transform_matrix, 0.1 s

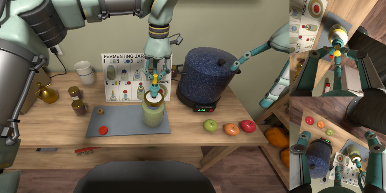R 356 -319 407, 0 0 -100, 0 100 0, 142, tips 0 -82 147, 71 41 147, -71 41 147. L 494 -47 326, 0 0 -100, -50 -86 0, 15, tips 0 15 146, 15 -8 146, -12 -8 146. Base. Camera 106 -3 618, 69 0 -73, -1 -100 0
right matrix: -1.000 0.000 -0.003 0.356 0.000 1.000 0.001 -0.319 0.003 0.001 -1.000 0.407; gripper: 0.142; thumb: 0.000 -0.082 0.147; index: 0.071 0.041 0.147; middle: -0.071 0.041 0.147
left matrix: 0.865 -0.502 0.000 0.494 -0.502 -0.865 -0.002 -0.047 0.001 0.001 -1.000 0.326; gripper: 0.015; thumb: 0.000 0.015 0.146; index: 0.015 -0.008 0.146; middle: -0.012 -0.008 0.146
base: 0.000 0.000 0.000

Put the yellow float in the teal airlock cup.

right matrix: -1.000 0.000 -0.004 0.356 0.000 1.000 0.001 -0.319 0.004 0.001 -1.000 0.407
left matrix: 0.865 -0.502 0.017 0.493 -0.502 -0.865 -0.014 -0.047 0.021 0.004 -1.000 0.322; gripper: 0.000; thumb: 0.000 0.010 0.144; index: 0.008 -0.005 0.143; middle: -0.006 -0.004 0.142
